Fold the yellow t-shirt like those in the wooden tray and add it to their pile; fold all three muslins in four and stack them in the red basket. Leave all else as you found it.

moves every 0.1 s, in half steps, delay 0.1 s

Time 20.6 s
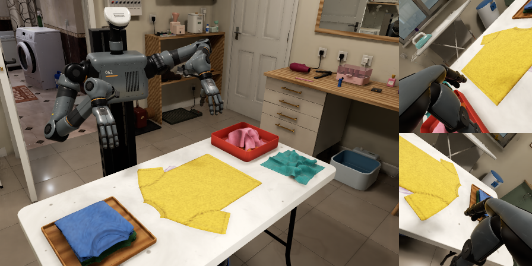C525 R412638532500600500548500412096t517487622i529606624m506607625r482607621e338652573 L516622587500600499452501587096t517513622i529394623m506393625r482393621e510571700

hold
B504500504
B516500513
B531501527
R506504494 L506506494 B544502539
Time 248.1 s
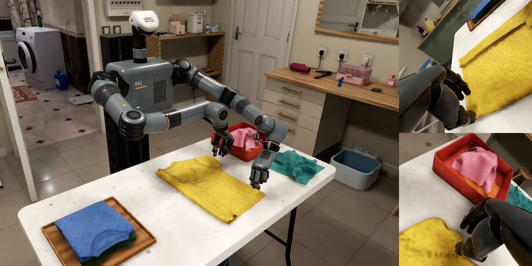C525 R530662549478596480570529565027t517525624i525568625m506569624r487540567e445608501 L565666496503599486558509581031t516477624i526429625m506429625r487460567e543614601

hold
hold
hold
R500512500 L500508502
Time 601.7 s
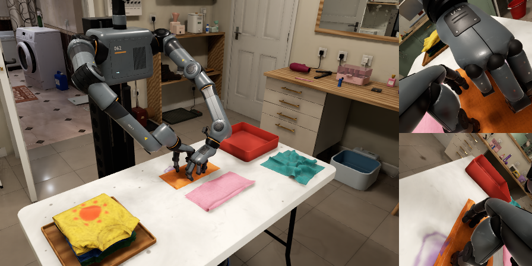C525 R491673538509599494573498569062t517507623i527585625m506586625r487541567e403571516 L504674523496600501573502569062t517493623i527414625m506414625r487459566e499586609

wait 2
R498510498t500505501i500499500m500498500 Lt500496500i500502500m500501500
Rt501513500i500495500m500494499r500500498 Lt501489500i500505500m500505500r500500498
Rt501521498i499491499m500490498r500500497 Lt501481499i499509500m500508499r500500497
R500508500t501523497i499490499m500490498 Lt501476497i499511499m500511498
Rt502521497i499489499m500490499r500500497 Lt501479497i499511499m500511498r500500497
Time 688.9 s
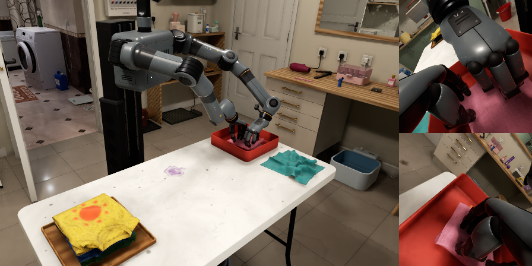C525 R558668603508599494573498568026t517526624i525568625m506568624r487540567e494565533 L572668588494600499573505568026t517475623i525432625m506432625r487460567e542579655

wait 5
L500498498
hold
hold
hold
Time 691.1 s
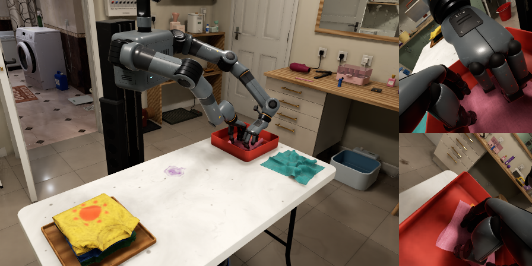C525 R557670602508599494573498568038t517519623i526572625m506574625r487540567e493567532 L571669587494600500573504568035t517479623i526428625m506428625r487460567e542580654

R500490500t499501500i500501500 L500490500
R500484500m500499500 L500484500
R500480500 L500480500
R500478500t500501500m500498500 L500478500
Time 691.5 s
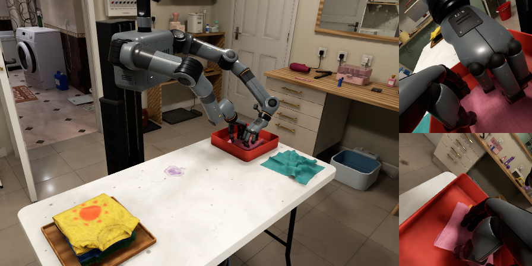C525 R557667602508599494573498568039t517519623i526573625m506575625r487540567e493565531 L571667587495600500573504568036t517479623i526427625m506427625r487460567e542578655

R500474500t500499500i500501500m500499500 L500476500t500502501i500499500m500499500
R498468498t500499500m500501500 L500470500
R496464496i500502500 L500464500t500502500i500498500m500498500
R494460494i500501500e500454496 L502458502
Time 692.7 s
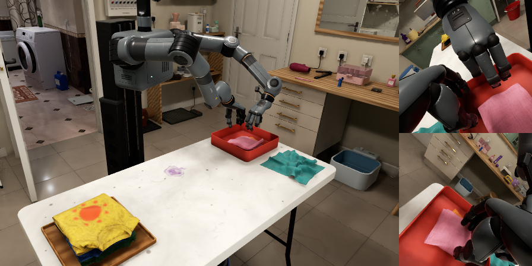C525 R551643595508600496580496560043t516517623i526577625m506577625r487540567e489544523 L573643588496600499567504574043t516483624i526424625m506423625r487460567e544562665

R477466458504516500500t500498500i500501500m500501500 L514466504496486498500i500499500m500499500
R475466454506518500500e461474455 L516466504498486498500i500499500
R475470456504516500500 L514470504498488500500e500476512
R482484472502510500500 L508482502498492500500e500486508
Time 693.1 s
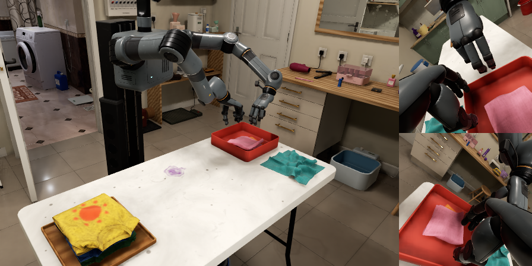C525 R546636586509600499587493549046t516516623i526578625m506578625r487540567e482539513 L576636589497600496559505581045t516484624i526423625m506422625r487460567e544559670

R494494490 Le502494504
hold
hold
hold
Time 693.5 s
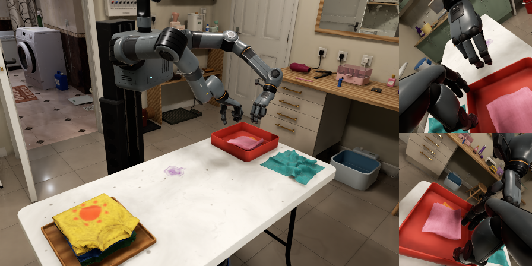C525 R545635584508600499588493547046t516515623i526578625m506578625r487540567e479537510 L577634589497600496557505582045t516484624i526422625m506422625r487460567e544556671

hold
hold
R500500498
hold
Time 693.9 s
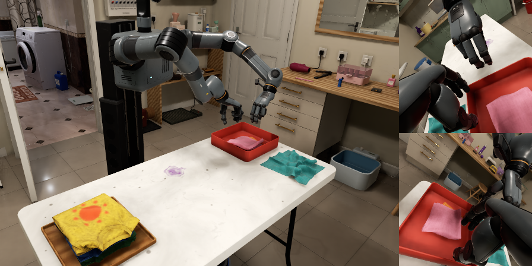C525 R545635584508600499588493547046t516515623i526578625m506578625r487540567e479537510 L577634589497600496557505582045t516484624i526422625m506422625r487460567e544557671

hold
hold
B502500495
B508500481
R500500498 B515500466
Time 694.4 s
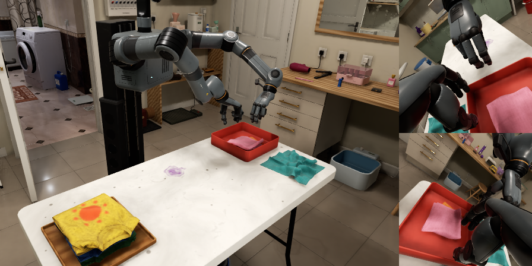C525 R545634583508600499588493547046t516515623i526578625m506578625r487540567e479537510 L577634589497600496557505582045t516484624i526422625m506422625r487460567e544557671

B517499459
L504502492 B514500467
hold
L496496508
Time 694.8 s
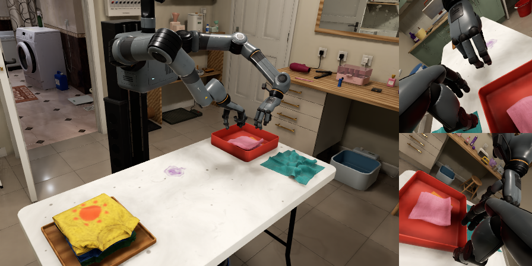C525 R547635567508600498593493537046t516515623i526578625m506578625r487540567e473537502 L580635570496600496565505575045t516484624i526422625m506422625r487460567e555557655

hold
hold
R502502498
hold
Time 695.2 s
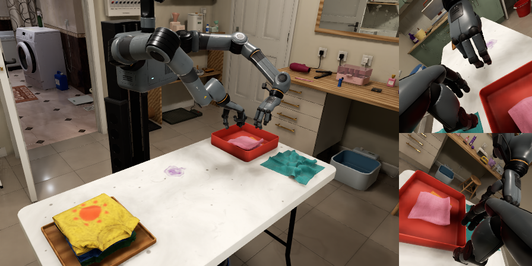C525 R546634569508600498592493538046t516515623i526578625m506578625r487540567e473537502 L579634572497600496565505576045t516484624i526422625m506422625r487460567e555556656

hold
hold
hold
hold
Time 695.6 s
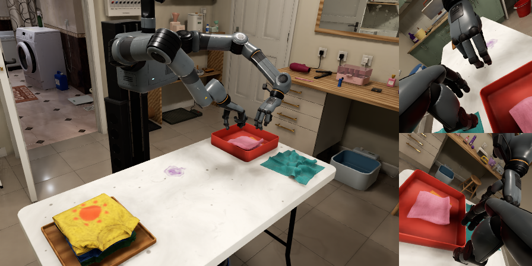C525 R547635568508600498592493538046t516515623i526578625m506578625r487540567e473537502 L580634571497600496565505576045t516484624i526422625m506422625r487460567e555557656

R504496492502512500500m500501500 L522498516500486502500t500501500m500499500
R508492486504524500500i500501500 L541494537498472502500i500499500
R510492484506528498500 L549490547498466502500
R510492486504526498500 L547490545498466502500
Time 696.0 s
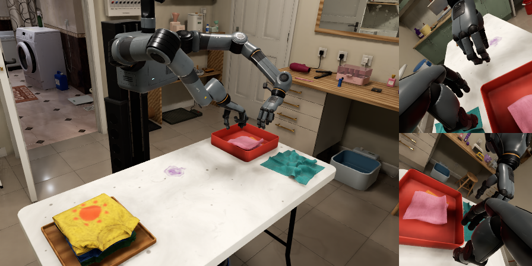C525 R548634567508600499595493529047t516515623i526578625m506578625r487540567e473537502 L584634574496600495557506582046t516484624i526422625m506422625r487460567e554556659

R512494482504526500500 L543494537498466502500
R516496478506528500500t500499500 L542496531498466502500t500501500
R518498478506528498500e504504502 L538496525498466502500
R520498478504528498500e506504504 L536498523498468502500
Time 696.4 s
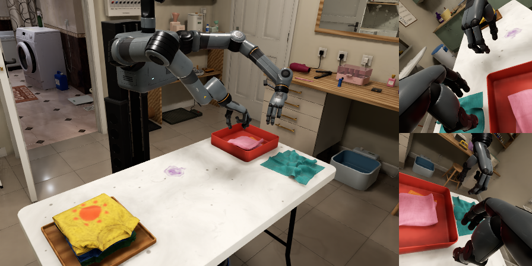C525 R550632563508600501599491509047t516515623i526578625m506579625r487540567e472540501 L594632582496600493535508593047t516485624i526422625m506421625r487460567e552555667

R522498478502526498500e508506506 L534500521498470502500
R526500480502524498500i500501500m500501500 L532500516498470502500i500499500m500499500
R532502481502524498500 L532502512498472502500
R538504481500524498500 L532504508498472502500
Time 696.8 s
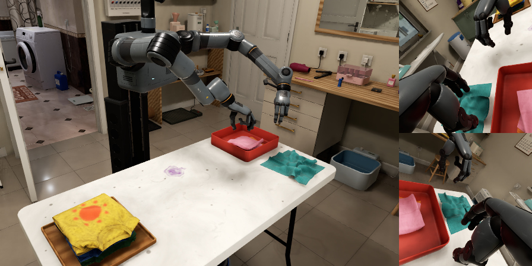C525 R555632558510599502599490489048t516515623i526579625m506579625r487540567e474541502 L601632587496599490512510599048t516485624i526421625m506421625r487460567e551555671

R544502483500522498500 L534504505498472502500
R548504485500522496500t501499500 L534504501498472502500t501501500
R554504485502522496500e528514526 L534506497498472502500
R556506483502524498500e530516530 L532506493498472500500
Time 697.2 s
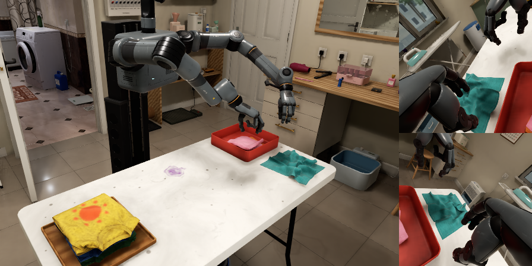C525 R565633555512599501595489472049t516514623i526579625m506579625r487540567e478544505 L608633588496599488490512599048t516485624i526421625m506421625r487460567e551556672

R560506483500524498500e531522534 L530506488498474500500
R558508485500522496500e529524534 L528506486498476502500
R538504491500512496500e518512522 L518504490498484500500
R512502496500504498500
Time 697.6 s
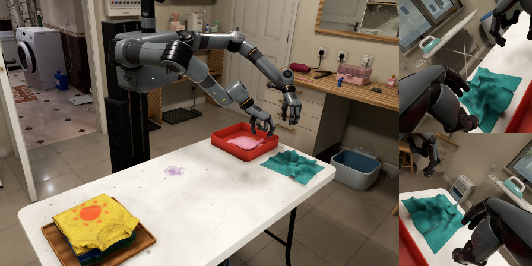C525 R578634551514599500589488456049t517514623i526579625m506579625r487540567e484548512 L615634585497599486471513595049t517486624i526421625m506421625r487460567e552557670

hold
L496496500500500500500
hold
hold
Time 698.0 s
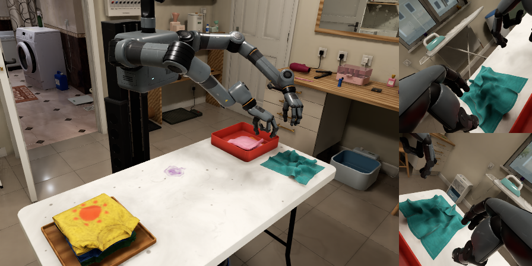C525 R579635551514599500588487454049t517514623i526579625m506579625r487540567e485548513 L616635585498599485468513594049t517486624i526421625m506421625r487460567e552557670

hold
L500500500
R500498502
hold
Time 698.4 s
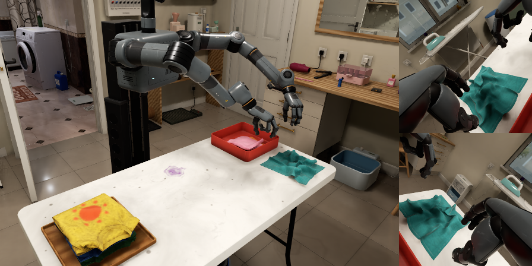C525 R579635551514599500588487454049t517514623i526579625m506579625r487540567e485549513 L616635585498599485468513594049t517486624i526421625m506421625r487460567e552557670

hold
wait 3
Re498504498 Le500500500
Re498506498 Le500502502
Re496506498 L500498500e498506504
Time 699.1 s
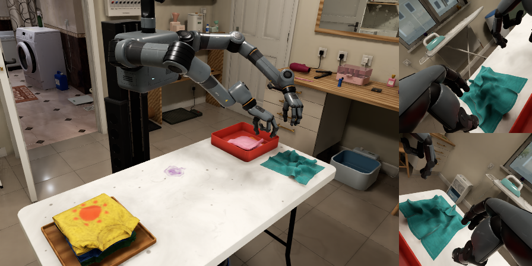C525 R579635551515599500588487455049t517514623i526579625m506579625r487540567e485549513 L616635585498599485468513594049t517486624i526421625m506421625r487460567e552557670

R500498500e496506498 Le498508504
R500498500e496508498 Le498512504
Re494508498 Le498512504
Re494512498 Le498514504
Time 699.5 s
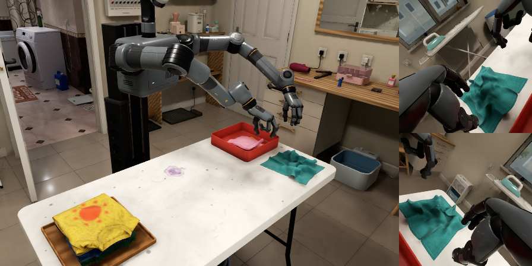C525 R579634551515599500588487455049t517514623i526579625m506579625r487540567e484550513 L616634585498599485468513594049t517486624i526421625m506421625r487460567e551559671

Re494514498 Le496516506
Re492514498 Le496516506
Re492516498 Le496520504
Re492516498 Le496520504
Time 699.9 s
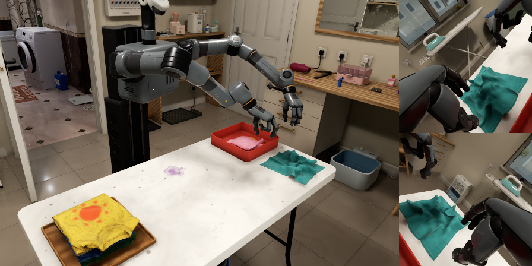C525 R579634551515599500588487455049t517514623i526579625m506579625r487540567e483553512 L616635585498599485468513594049t517486624i526421625m506421625r487460567e550562672

Re492516500 Le496520504
Re492518500 Le496522504
Re492518500 Le496522504
Re492518500 Le496520502
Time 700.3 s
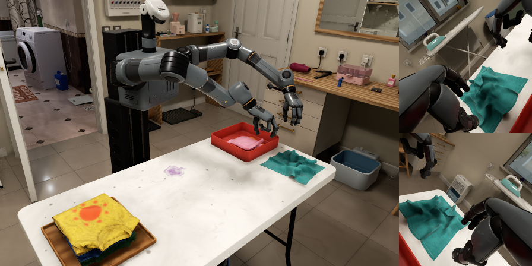C525 R579634551515599500588487455049t517514623i526579625m506579625r487540567e481557512 L616635585498599485468513594049t517486624i526421625m506421625r487460567e549567673

Re492518500 Le496522502
R500500498e492518502 Le496522502
Re492520502 Le496524502
R500500500e492520502 Le496526502
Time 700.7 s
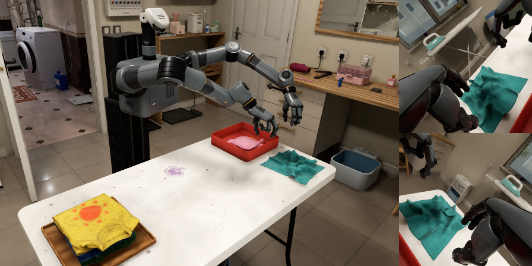C525 R579634551515599500588487455049t517514623i526579625m506579625r487540567e479561512 L616634585498599485468513594049t517486624i526421625m506421625r487460567e549571673

Re492520502 Le496524500
Re492520504 L500500500e496524500
Re494520502 Le496522500
R500500500e496514502 Le498518500
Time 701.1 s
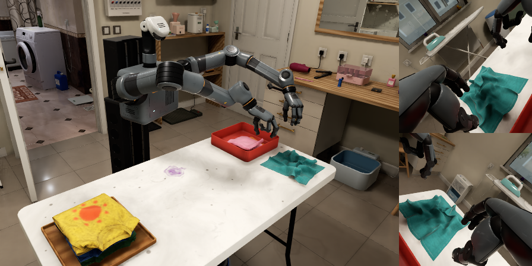C525 R579634551515599500588487455049t517514623i526579625m506579625r487540567e477565512 L616634585498599485468513594049t517486624i526421625m506421625r487460567e547577673

Re498510502 Le498512500
Re498508502 L498502498e498510500
hold
hold
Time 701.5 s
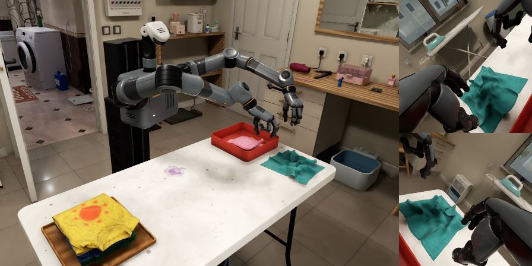C525 R579635551514599500588487455049t517514623i526579625m506579625r487540567e476568512 L616635585498599485468513594049t517486624i526421625m506421625r487460567e547580674

hold
hold
R520518486498506502500 L516518484502492500500
R542534473498512506500t500501500 L532532469504484498500
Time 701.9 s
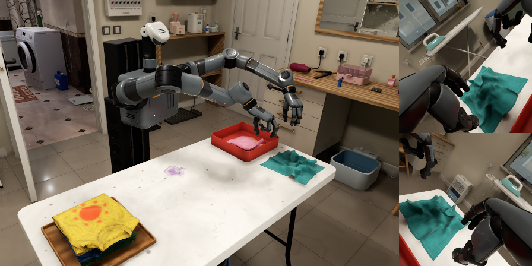C525 R580635551514599500588487454049t517514623i526579625m506579625r487540567e476568512 L616635585498599486468513594049t517486624i526421625m506421625r487460567e547580674

R550542469498514506500 L541540463506480498500
R548540469498514506500m500499500 L539538463506480498500t500499500i500501500m500501500
R542536473498514504500i500499500 L531534466506480496500
R538532475498514504500 L528532468506480496500
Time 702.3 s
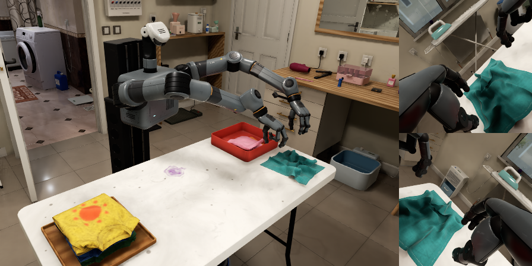C525 R590643544509600497583491445049t517514623i526579625m506579625r487540567e484575518 L624643577501599490455510589048t517486624i526421625m506421625r487460567e551582664

R536532477498514504500t500501500m500499500 L528532470506480496500
R536532479498512504500 L526532472506482498500
R532532479498508504500e523534536 L522530474504488498500
R528528480500504502500e518530530 L520528476
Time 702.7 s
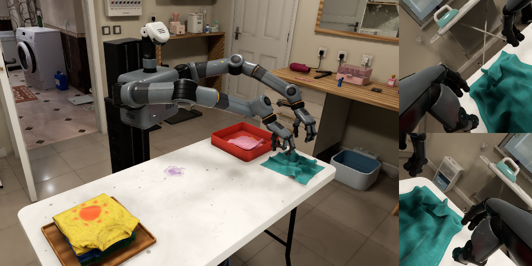C525 R598650539505600496578494438047t517515623i526578625m506578625r487540567e490584525 L630650571503600494443506582048t517485624i526422625m506421625r487460567e553584654

R526526480 L520528476502500500500
R528526480502500500500 L520526476
R526526482 L518526478502500500500
R522524486500500500500 L516526482
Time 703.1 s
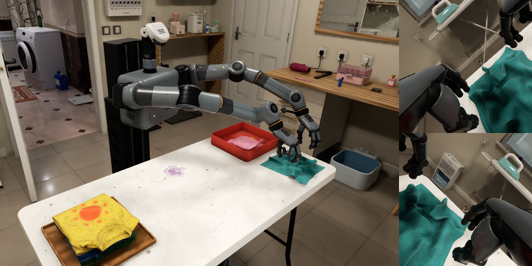C525 R604656534503600497578496437047t517515623i526578625m506578625r487540567e494591531 L635656566503600496443505582048t517485624i526422625m506421625r487460567e555591645

R516522490500500500500 L510524488502500502500
R510520492 L506520492
R504520496500500500500 L502520496502500500500
R502520498500500502500 L500520498
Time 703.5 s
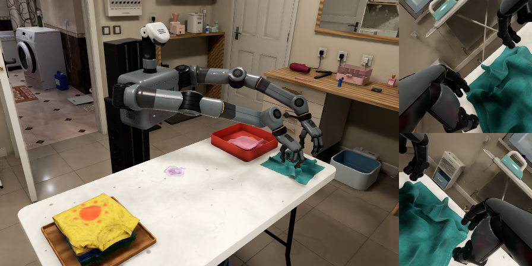C525 R607661532503600497578496437047t517515623i526578625m506578625r487540567e496598536 L637661563501600497443503582048t517485624i526422625m506421625r487460567e555598638

R500518500 L500518500
R500516502 L502516500
R500516500 L500516500
R500516500502500500500 L498514500
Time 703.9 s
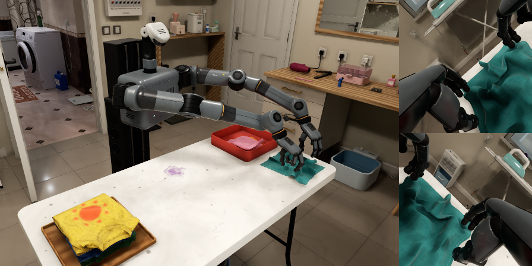C525 R607665532502600498578497437047t517515623i526578625m506578625r487540567e496602539 L637665563502600497443503582048t517485624i526422625m506421625r487460567e555600637

L500508500
hold
hold
hold
R498494500500504500500i500499500 L496496498502504500500t500499500i500501500m500501500
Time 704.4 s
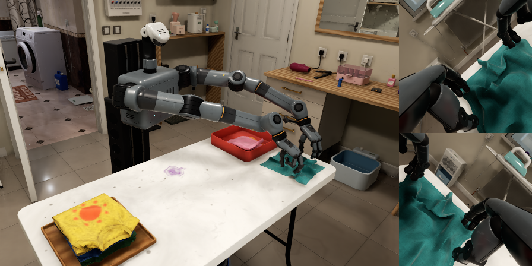C525 R607667532502600498578498437047t517515623i526578625m506578625r487540567e497604539 L637667563502600497443503582048t517485624i526422625m506421625r487460567e555602636

R496488500500508500500 L494494498502508500500t500498500
R496490502500508500500t500504500i500498500m500497500r500500499 L492496498500508500500t500496499i500503499m500503499r500500499
R494496504500508500500t499501500i500499500m500499500r500501500 L492500500500508500500t499499500i500501500m500501500
R492506506500506500500 L494506500
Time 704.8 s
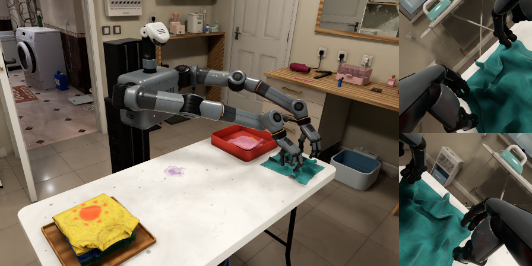C525 R606665532502600499574498433044t517517623i526577625m506577625r487540566e497602539 L636666563502600498447503585043t517483623i526424624m506423624r487460567e555601636

R492512504 L496510500
R496516502 L496512498r500500501
R498516500 L498512498
R500514500 L500512498
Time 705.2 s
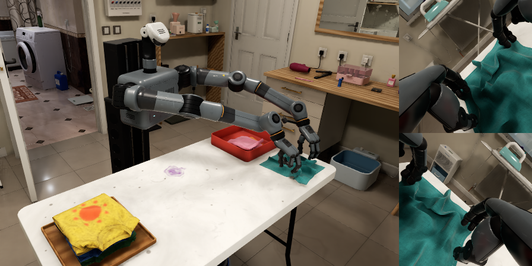C525 R605668533502600498573498432044t517517623i526577625m506577625r487541567e496603538 L635668563502600498448502585044t516484624i526423625m506423625r487460567e555602637

R502514498 L502512500
R502514498 L502512500500500502500
R502514498 L500512500
R502512498 L500510498
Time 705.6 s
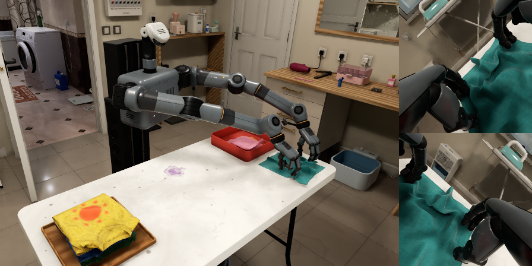C525 R605671533502600498573498432044t516517623i526577625m506577625r487541567e497605540 L635671563501600498448502585044t516484624i526423625m506423625r487460567e554605635

R502510498 L500510498
R502508498500500502500 L500510500
R500508500 L500508500
R500508500500500500500 L500508500
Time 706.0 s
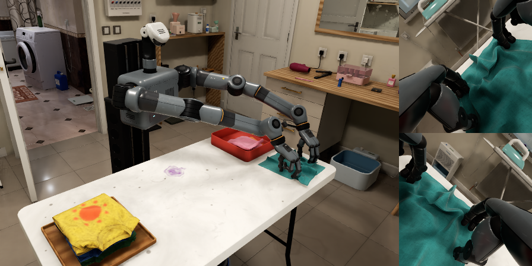C525 R606673532501600499573499432044t516517623i526577625m506577625r487541567e497609543 L635673562501600498448502585044t516484624i526423625m506423625r487460567e554607634

R500508500 L500508500
R500512500t501500500 L500508498
L500508500
R500514500 L502510500t501499500
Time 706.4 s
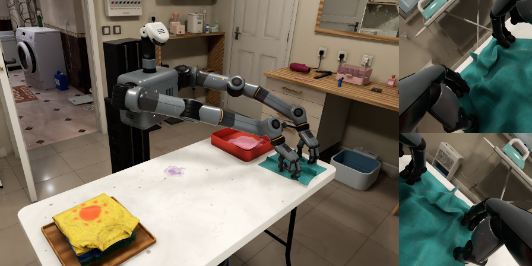C525 R606673532501600499573498432044t516517623i526577625m506577625r487541567e497610545 L635674562501600498448502585045t516484624i526423625m506423625r487460567e554608634

hold
hold
R496512494t501499501 L502508502
R490512490 L504508504
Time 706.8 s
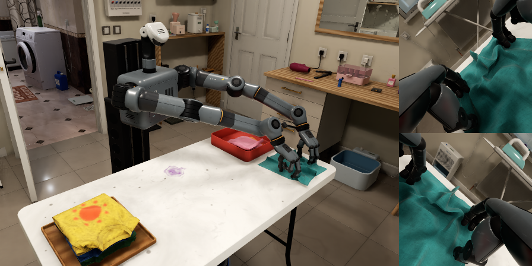C525 R606673532501600499573498432044t517517623i526577625m506577625r487541567e497610545 L635674563501600498448502585044t516484623i526423625m506423625r487460567e554609633

R486512486e495476456 L506508504
R486512486t498499501e495476466 L506508504
R486512486 L506508504
R488512488t497499500 L506508506m500500499
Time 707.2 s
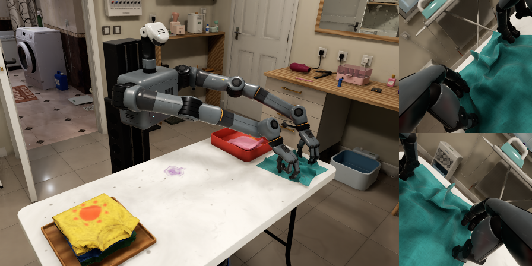C525 R603673530501600499573498432044t519517624i526577625m506577625r487541567e496605537 L636674563501600498448502585043t518483623i526423625m506423625r487460567e554609633

R488512488 L506508504
R488512490 L506508504t499501501
R490512492
R492512492t498498500 L504508504m500500501
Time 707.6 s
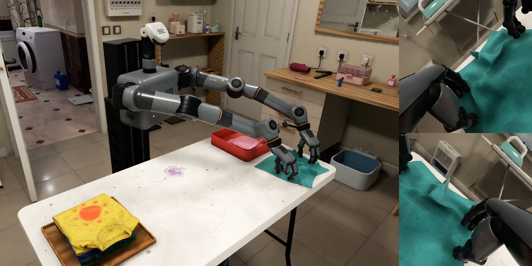C525 R601673528501600499573498432044t517517624i526577625m506577625r487541567e495602532 L636674564501600498448502585043t518483624i526423625m506423624r487460567e553610633

R494512494498500500500 L504508504t498502500
R496512494t499500500i500499500m500499500 Lt499500500i500501500m500501501
Rt500506499i500497499m500497499r500500499
Rt501513498i500494499m500494499r500500497 Lt499498500i500503500m500503500
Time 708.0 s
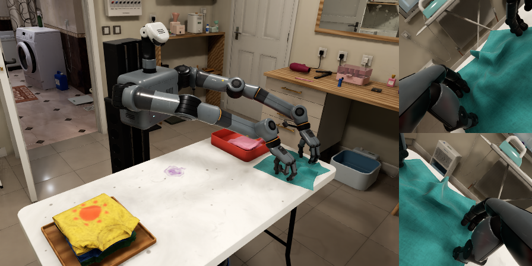C525 R600673527501600499573498432044t517516624i526576625m506577625r487541567e494601530 L637674564501600498448502585043t517483624i526423625m506423625r487460567e553610633

R498512498498500498500t501519497i499491499m500492498 Lt500494499m500503499r500500499
Rr500500497 Lt500489498i500505499m500505498r500500497
Rt501512498i499493499m500494499r500500497 Lt501482496i499508498m500508497
R500508498t499491503i500503501m500503502r500499503 Lt501481495i499510498m500509498r500500497
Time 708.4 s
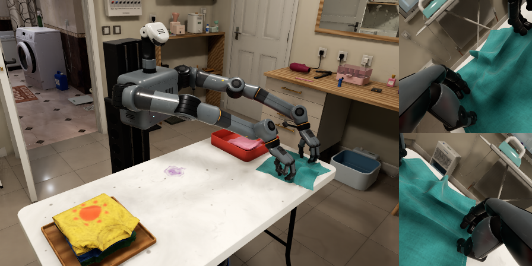C525 R599673527502600498573497432019t518533621i525568624m506569623r487541563e493600529 L637674565501600498448502585032t517476623i526428624m506428624r487460565e553610633

Rt499486503m500503502 L502506500498500498500t501485497i499508499m500507499r500500497
R498508498498500500500t499489502r500500504 Lt501491498i500506499m500506499r500500497
R498510500t499490501i500499500m500499500 L502502502t500497500m500503500r500500497
Rt499496501i500497500m500497500 Lt500502501i500502500r500500497
